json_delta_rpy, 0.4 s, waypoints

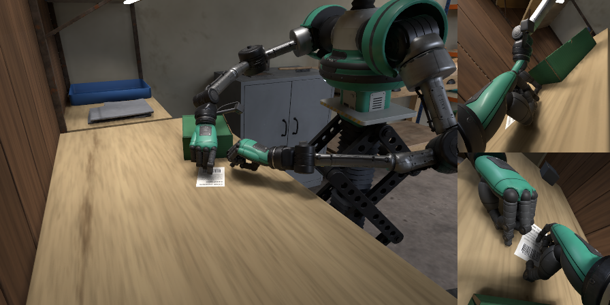R 544 141 840, 2 9 -100, 18 98 10, 30, tips 17 15 108, 16 76 108, 6 43 75, -10 40 66, -21 39 59. L 477 138 856, 52 -45 -73, -55 48 -69, 0, tips 21 -44 81, 18 -48 125, 6 -44 74, -10 -40 66, -22 -38 60. Base. Camera 641 913 1241, -17 -90 -40, -98 19 -1

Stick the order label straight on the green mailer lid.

{"right": {"position": {"x": -0.5, "y": 7.2, "z": 3.9}, "rotation": {"roll": 0.7, "pitch": -0.3, "yaw": 0.1}, "grip": 0.15, "thumb": {"thumb_x": -3.2, "thumb_y": 7.1, "thumb_z": -3.9}, "index": {"index_x": -0.5, "index_y": -0.1, "index_z": 0.0}, "middle": {"middle_x": 0.0, "middle_y": 0.1, "middle_z": -0.7}, "ring": {"ring_x": -0.1, "ring_y": 0.2, "ring_z": 0.6}, "little": {"little_x": 0.2, "little_y": 0.0, "little_z": 0.0}}, "left": {"position": {"x": 0.4, "y": 1.4, "z": -0.6}, "rotation": {"roll": -0.1, "pitch": 0.1, "yaw": 0.1}, "thumb": {"thumb_x": 0.4, "thumb_y": 0.2, "thumb_z": 0.7}, "index": {"index_x": 0.0, "index_y": 0.1, "index_z": 0.1}, "middle": {"middle_x": 0.0, "middle_y": 0.1, "middle_z": 0.0}, "ring": {"ring_x": 0.1, "ring_y": 0.0, "ring_z": 0.6}, "little": {"little_x": 0.1, "little_y": 0.0, "little_z": 0.6}}}
